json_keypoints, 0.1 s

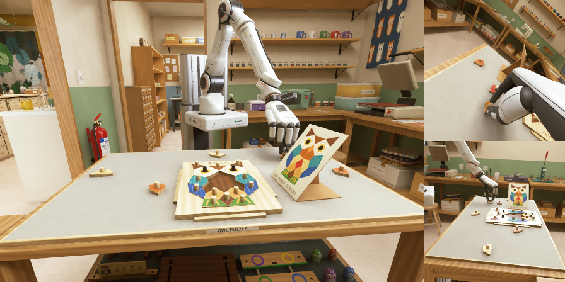R 599 31 866, 1 0 -100, 94 -34 1, 0, tips 21 50 176, 23 80 178, 9 62 101, -14 57 89, -30 56 81. Base. Camera 1107 -564 1119, -85 45 -27, 48 88 -1
{"arm": {"points": [597.9, 30.7, 986.2, 589.8, 34.0, 866.1, 608.6, 27.2, 866.3], "thumb": [21.1, 50.0, 176.3], "index": [22.8, 79.9, 177.9], "middle": [8.6, 62.2, 100.6], "ring": [-13.8, 57.4, 89.4], "little": [-30.0, 56.1, 80.7]}, "base": [0.0, 0.0, 0.000]}

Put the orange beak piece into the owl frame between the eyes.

{"arm": {"points": [598.6, 29.9, 995.3, 590.5, 33.4, 875.2, 609.0, 26.0, 875.4], "thumb": [21.4, 57.5, 174.5], "index": [23.7, 74.1, 176.0], "middle": [8.6, 62.2, 96.6], "ring": [-13.8, 57.5, 86.3], "little": [-29.0, 57.0, 77.6]}, "base": [-0.1, 0.0, 0.000]}
